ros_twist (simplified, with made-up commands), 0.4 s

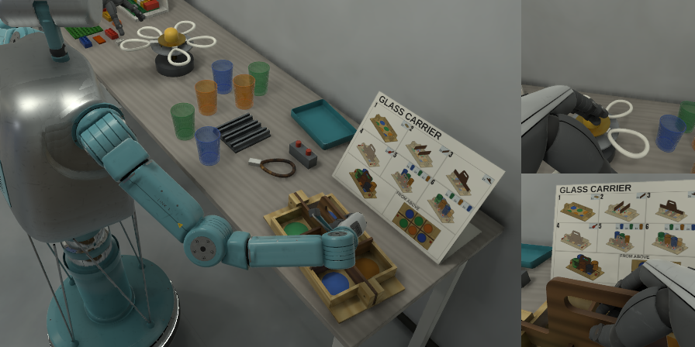R 486 -555 115, 13 67 -73, 99 -16 2, 10, tips 15 34 125, 20 59 125, 5 59 125. L 428 398 274, 33 -58 -74, -87 -50 0, 96, tips 15 12 123, 21 -106 124, 4 -106 125. Base. Camera -161 -1088 1086, 43 57 -70, 80 -60 1

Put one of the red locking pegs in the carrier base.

right_twist: {linear: {x: 0.000, y: 0.000, z: 0.000}, angular: {x: 0.00, y: 0.00, z: 0.00}}
right_gripper: {position: 0.026}
right_thumb: {thumb_x: 0.000, thumb_y: -0.008, thumb_z: 0.000}
right_index: {index_x: 0.003, index_y: 0.011, index_z: 0.000}
right_middle: {middle_x: 0.000, middle_y: 0.010, middle_z: 0.000}
left_twist: {linear: {x: 0.000, y: 0.000, z: 0.000}, angular: {x: 0.00, y: 0.00, z: 0.00}}
left_gripper: {position: 0.096}
left_thumb: {thumb_x: 0.000, thumb_y: 0.000, thumb_z: 0.000}
left_index: {index_x: 0.000, index_y: 0.000, index_z: 0.000}
left_middle: {middle_x: 0.000, middle_y: 0.000, middle_z: 0.000}
cmd_vel: {linear: {x: 0.000, y: 0.000}, angular: {z: 0.000}}
